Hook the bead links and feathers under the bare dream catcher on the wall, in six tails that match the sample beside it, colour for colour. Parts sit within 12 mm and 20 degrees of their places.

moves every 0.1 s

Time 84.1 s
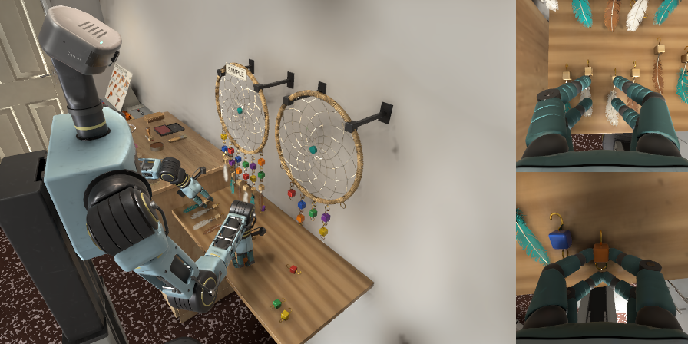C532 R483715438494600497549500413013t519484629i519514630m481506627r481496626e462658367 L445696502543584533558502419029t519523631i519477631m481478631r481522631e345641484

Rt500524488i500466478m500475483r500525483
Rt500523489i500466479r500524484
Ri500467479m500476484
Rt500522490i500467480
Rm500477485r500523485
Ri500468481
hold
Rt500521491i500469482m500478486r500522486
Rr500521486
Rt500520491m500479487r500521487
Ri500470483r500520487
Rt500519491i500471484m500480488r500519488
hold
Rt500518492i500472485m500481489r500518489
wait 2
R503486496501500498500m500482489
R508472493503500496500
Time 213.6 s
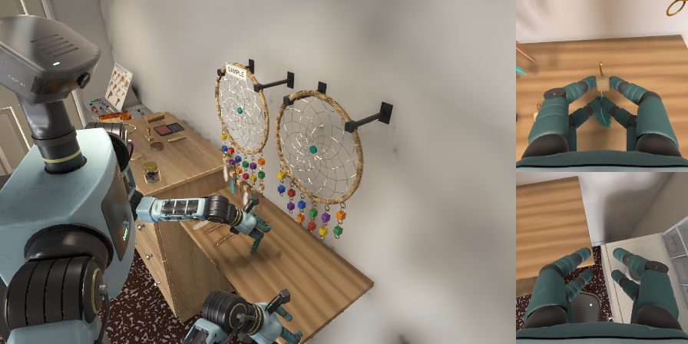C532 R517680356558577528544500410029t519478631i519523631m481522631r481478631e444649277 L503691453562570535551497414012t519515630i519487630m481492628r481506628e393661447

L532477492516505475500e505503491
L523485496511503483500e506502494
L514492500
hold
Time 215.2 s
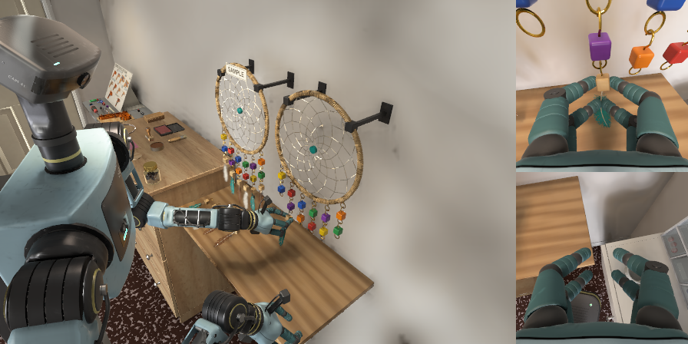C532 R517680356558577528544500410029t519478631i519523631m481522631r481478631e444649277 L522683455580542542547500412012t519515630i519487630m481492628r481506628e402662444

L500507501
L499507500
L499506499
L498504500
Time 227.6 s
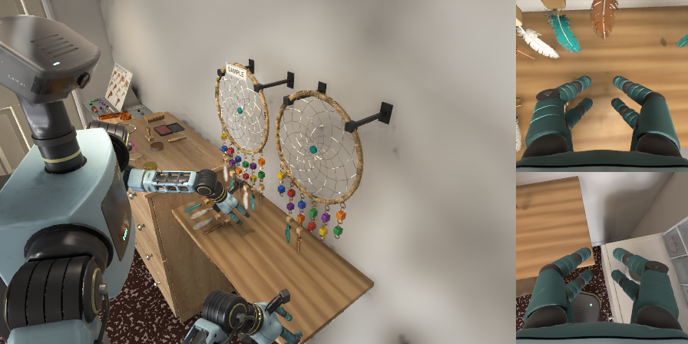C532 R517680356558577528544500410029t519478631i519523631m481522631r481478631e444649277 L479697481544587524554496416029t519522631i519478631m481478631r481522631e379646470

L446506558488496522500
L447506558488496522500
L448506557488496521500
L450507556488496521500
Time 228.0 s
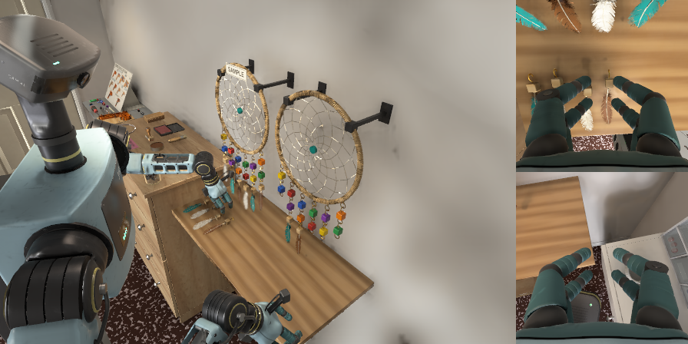C532 R517680356558577528544500410029t519478631i519523631m481522631r481478631e444649277 L461699499521597512557498418029t519522631i519478631m481478631r481522631e375637477

L456508549489497518500
L464509540491497515500
L475508527495498510500
L485505515498499506500
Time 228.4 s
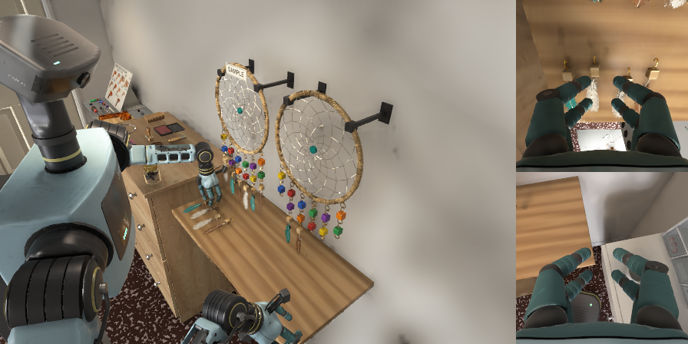C532 R517680356558577528544500410029t519478631i519523631m481522631r481478631e444649277 L449702512504600501560499420029t519522631i519478631m481478631r481522631e378633482

L493502506
hold
L499500500
hold
hold
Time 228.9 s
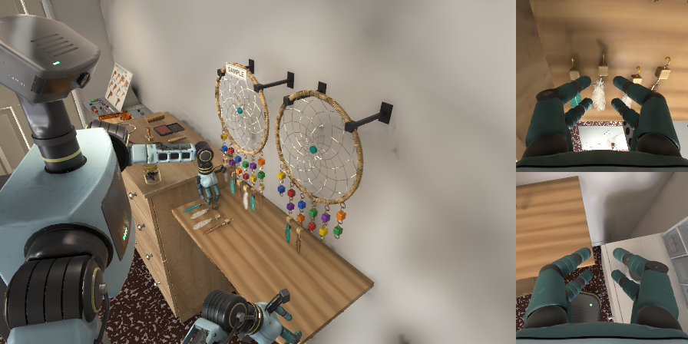C532 R517680356558577528544500410029t519478631i519523631m481522631r481478631e444649277 L447703514501600500560500420029t519522631i519478631m481478631r481522631e378633482

hold
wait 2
L499499497
hold
hold
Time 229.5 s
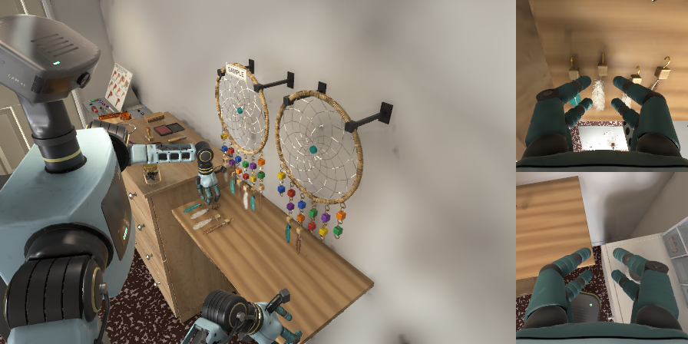C532 R517680356558577528544500410029t519478631i519523631m481522631r481478631e444649277 L447703514501600500560500420029t519522631i519478631m481478631r481522631e378633482

L500499499
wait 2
L499499499
L499503498500499500500
L499510498500498501500
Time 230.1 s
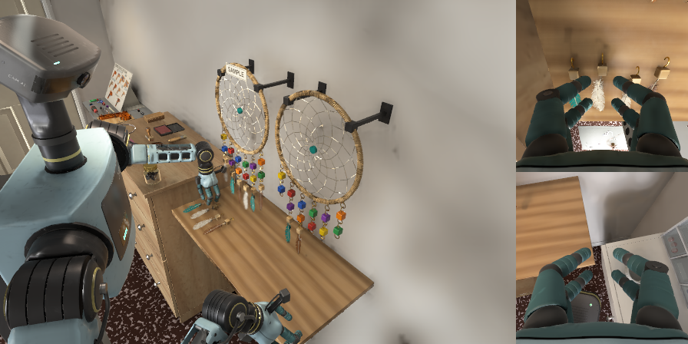C532 R517680356558577528544500410029t519478631i519523631m481522631r481478631e444649277 L447703514501600500560500420029t519522631i519478631m481478631r481522631e378633482

L500518498500497501500
L500522498e507506498
L499523498
L499521498
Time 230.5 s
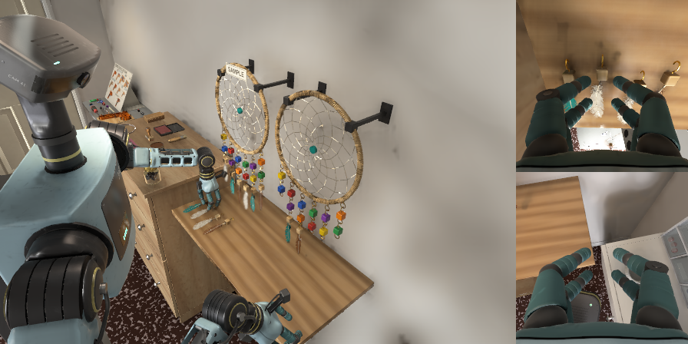C532 R517680356558577528544500410029t519478631i519523631m481522631r481478631e444649277 L447709514499600500563500422029t519522631i519478631m481478631r481522631e380635482

L499518499
L499513499
L499509499
hold
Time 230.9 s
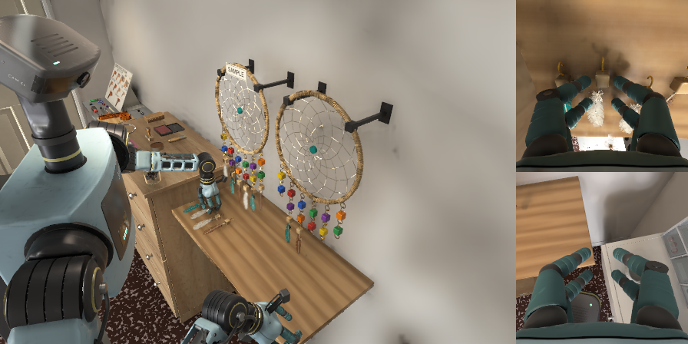C532 R517680356558577528544500410029t519478631i519523631m481522631r481478631e444649277 L447715514499600500563501422029t519522631i519478631m481478631r481522631e382637481

hold
hold
Lt500496500i500504500m500504500r500495500
hold
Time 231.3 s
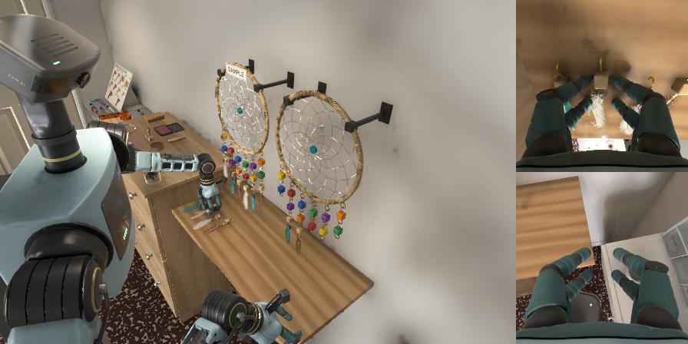C532 R517680356558577528544500410029t519478631i519523631m481522631r481478631e444649277 L447716514500600500563501422028t519522631i519478631m481478631r481522631e382637480

Lt500496500i500504500m500504500r500495500
Lt500496500i500504500m500504500r500495500
Lt500496500i500504500m500504500
Li500504499m500504499r500495499
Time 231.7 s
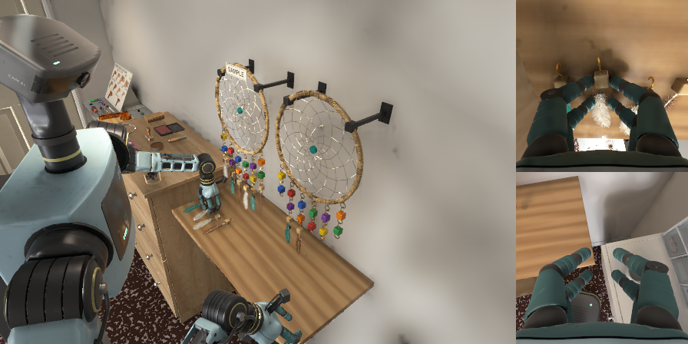C532 R517680356558577528544500410029t519478631i519523631m481522631r481478631e444649277 L447716514500600500563501422017t519517631i519483631m481483631r481516631e382637480

Lt500487495i500520492m500520492r500480491
Lt500479489i500532482m500532482r500468481
Lt500479489i500531482m500528484r500472483
Lt500483492i500526486m500518490r500483490
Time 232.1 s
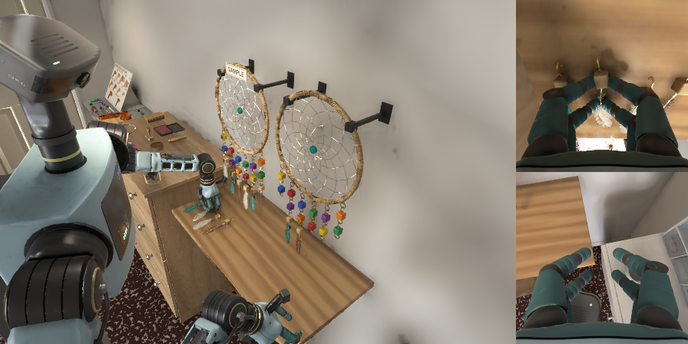C532 R517680356558577528544500410029t519478631i519523631m481522631r481478631e444649277 L447716514500600500563501422012t519514630i519486630m481491628r481506628e382637480

Lt500486494i500524488m500515493r500486493
Lt500487494i500522489m500513494r500489494
Lt500488495i500521490m500512495r500490495
Li500520491m500510496r500491496
Lt500489495i500519491r500492496
Lm500509496
L500497499500500499500t500489496r500493497
L503486495501500497500
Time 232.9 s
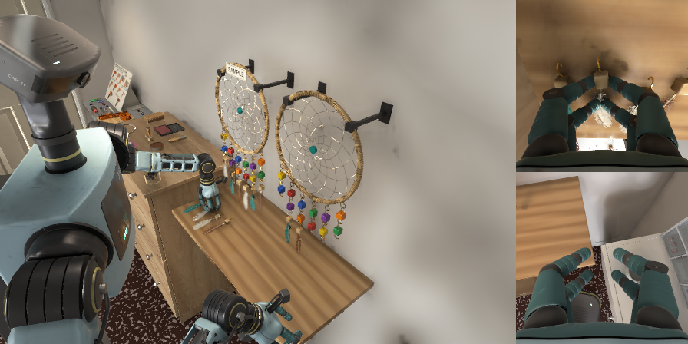C532 R517680356558577528544500410029t519478631i519523631m481522631r481478631e444649277 L447716514500600500563500422013t519514630i519485630m481491628r481507628e382637480

L509474489503501495500t500488495i500521490r500492496
L519466477506502490500
L529463467509503484500i500520490r500493497
L538464457512504479500
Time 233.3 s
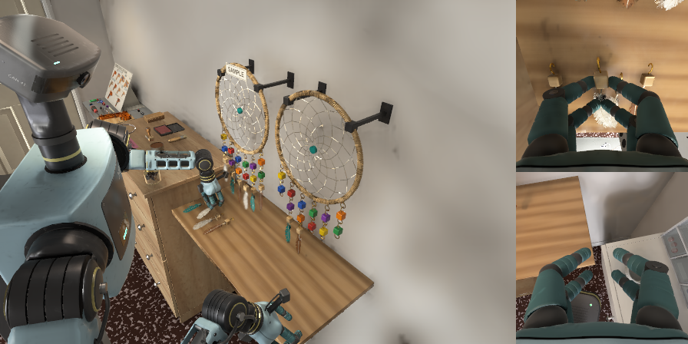C532 R517680356558577528544500410029t519478631i519523631m481522631r481478631e444649277 L454705507512599508561499421013t519514630i519485630m481491628r481507628e377636479

L544465451514504476500m500508496
L548465447515504474500e488513481
L549465446515505473500
L550466446515505473500
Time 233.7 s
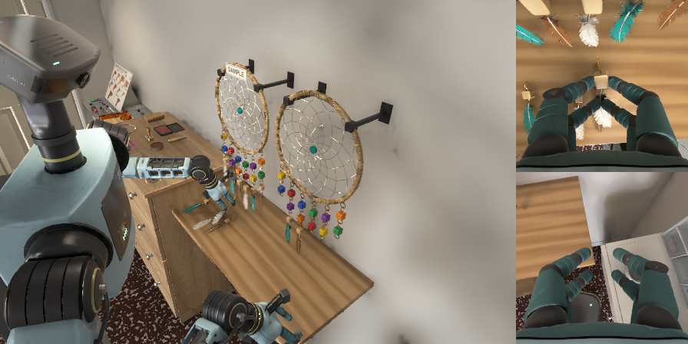C532 R517680356558577528544500410029t519478631i519523631m481522631r481478631e444649277 L468695493536591522557497418013t519514630i519485630m481491628r481507628e373640473

L550466446515505473500
L551466447516505473500e513529470
L551466447516505474500e517530467
L552466449516504474500e522530464
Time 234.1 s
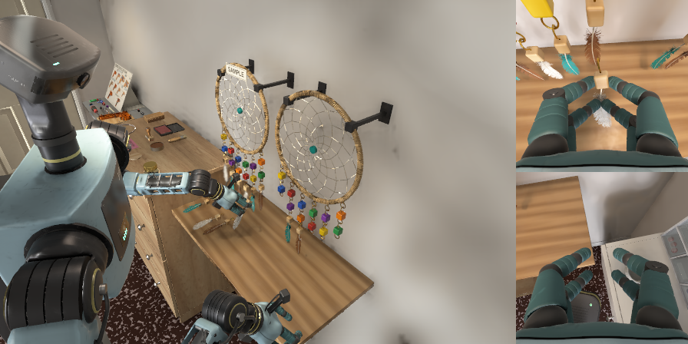C532 R517680356558577528544500410029t519478631i519523631m481522631r481478631e444649277 L488683475563569535551497414013t519514630i519485630m481491628r481507628e376649464

L551467451516504475500e526528462
L547471459514504478500e527523467
L541477469512503482500e525517474
L529485482507502488500e519511484
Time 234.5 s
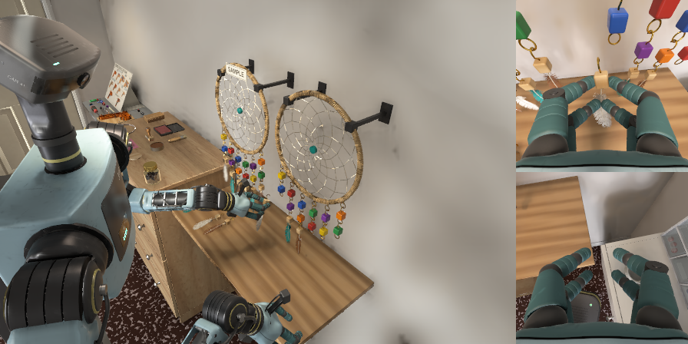C532 R517680356558577528544500410029t519478631i519523631m481522631r481478631e444649277 L504673462578546542548500412013t519514630i519485630m481491628r481507628e385657453

L517493492504501493500
L507497498
Li500521490m500507498r500494498
hold
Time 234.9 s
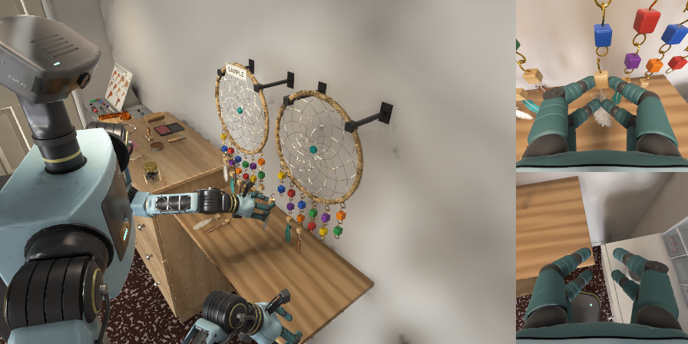C532 R517680356558577528544500410029t519478631i519523631m481522631r481478631e444649277 L507672461580542543547500412013t519514630i519485630m481491628r481507628e388659451

L499500500500501500500
hold
Lt500489495i500519490m500506497r500495498
Lt500490496i500519491m500505498r500496499
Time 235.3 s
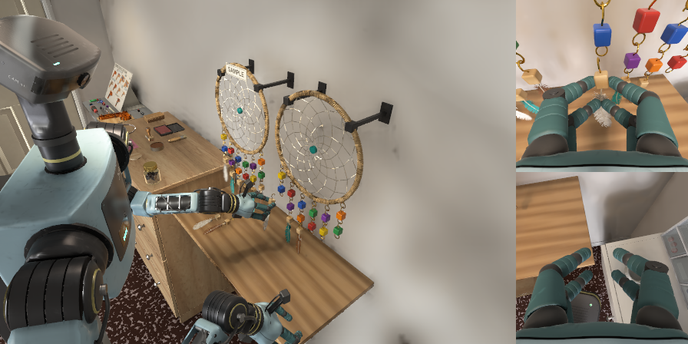C532 R517680356558577528544500410029t519478631i519523631m481522631r481478631e444649277 L507672461580542542546500411013t519514630i519485630m481491629r481507628e388658451

Li500518491
Lt500489495i500519490
L499500501
hold
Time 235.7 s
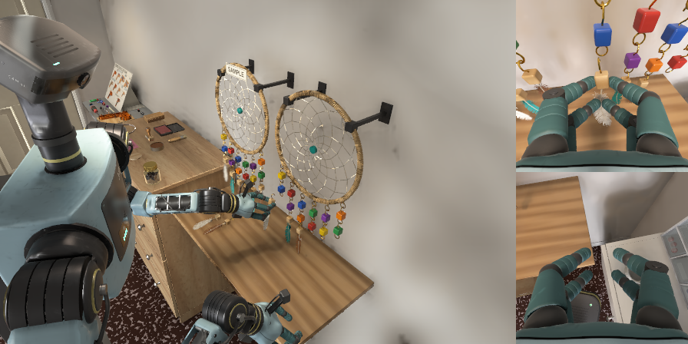C532 R517680356558577528544500410029t519478631i519523631m481522631r481478631e444649277 L507672461580542542546500411013t519515630i519486630m481491629r481507629e388658451

Lt500487495i500519490m500507497r500494497
Li500521490m500508497r500493497
Li500521489r500492496
Lt500486494m500508496
hold
L501500500
L506501500
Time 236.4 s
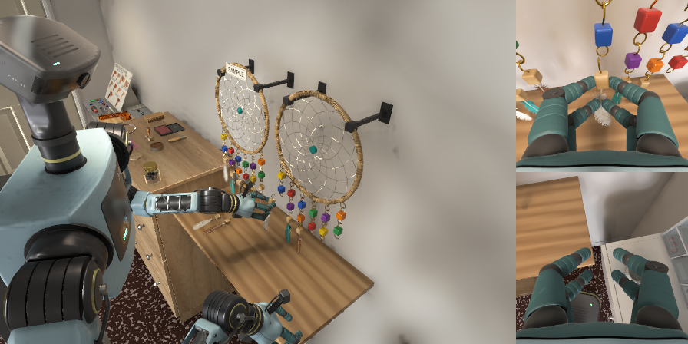C532 R517680356558577528544500410029t519478631i519523631m481522631r481478631e444649277 L507672462580542542546500411012t518515630i519486630m481491629r481507629e388658451

L511501501
L513501503
L513500505i500522488m500510496r500491496
L510500506
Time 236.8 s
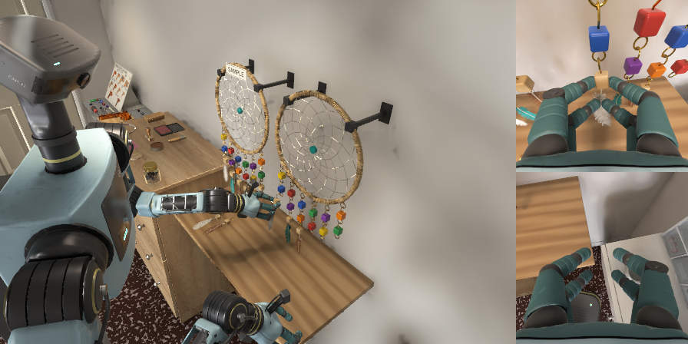C532 R517680356558577528544500410029t519478631i519523631m481522631r481478631e444649277 L512673463580542542547500411012t518515630i519486630m481491629r481507629e392659451

L508500505
L505503503
L502505501
L500506500
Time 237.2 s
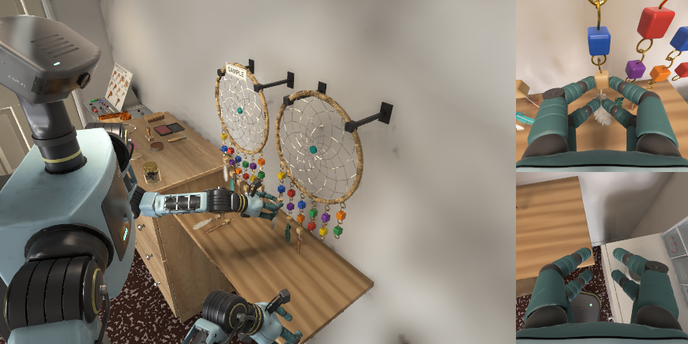C532 R517680356558577528544500410029t519478631i519523631m481522631r481478631e444649277 L514674464580542542546500411012t518515630i519486630m481491629r481507629e394659451

L499507500
L499507500m500509496r500492496
L499505500
hold
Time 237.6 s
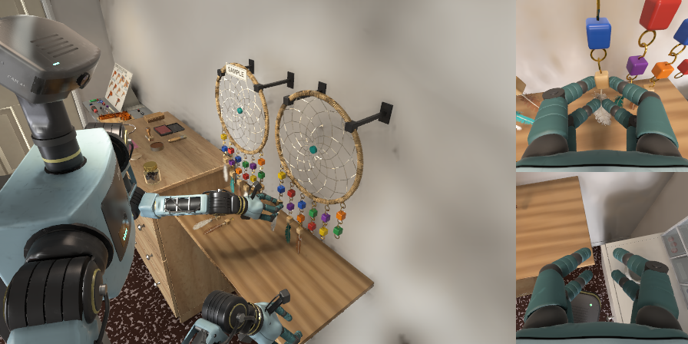C532 R517680356558577528544500410029t519478631i519523631m481522631r481478631e444649277 L514675464581541542546500411012t518515630i519486630m481491629r481507629e394660450

hold
hold
L499501500500500500500t500490496i500517492m500507497r500494497
L499499500t500496499i500506498m500502499r500498499e500499503
Lt500501500i500499500m500499500r500501500e500499503
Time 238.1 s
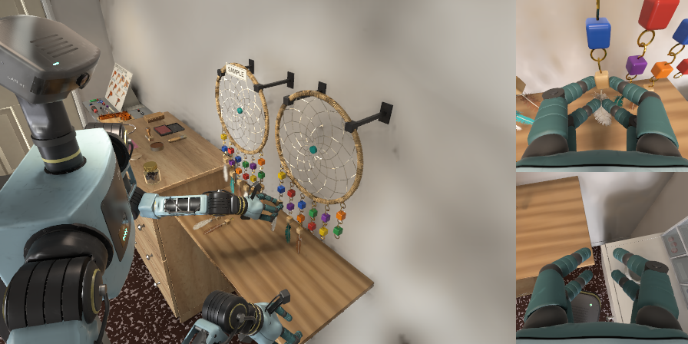C532 R517680356558577528544500410029t519478631i519523631m481522631r481478631e444649277 L514675464581541542546500411014t518515630i519485630m481491629r481507629e394660450

L498499500t500503500i500497500m500496500r500503500
L497499500t500505500i500495500m500494501r500506501
L494499498t500507500i500493500m500489501r500513501
L488499496t500505501i500495501m500491502r500512502
